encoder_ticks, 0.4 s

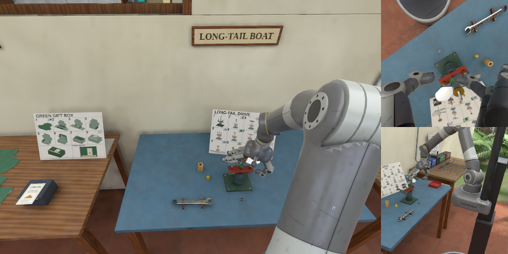R joints 30 25 15 110 -17 52 -84, 551 -140 247, 4 6 -100, 56 83 7, 41, tips 0 -33 158, 30 125 157, 0 31 160, -30 119 162. Torso joints 806. Base. Camera 25 154 927, 78 -2 -63, -3 -100 0
2390,2332,2213,3299,1856,2636,1089,41,0,-33,158,30,125,157,0,31,160,-30,119,162,806,0,0,2048

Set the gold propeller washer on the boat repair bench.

2290,2362,2130,3175,1856,2719,1415,41,0,-33,158,30,124,157,0,31,160,-30,122,159,806,0,0,2048
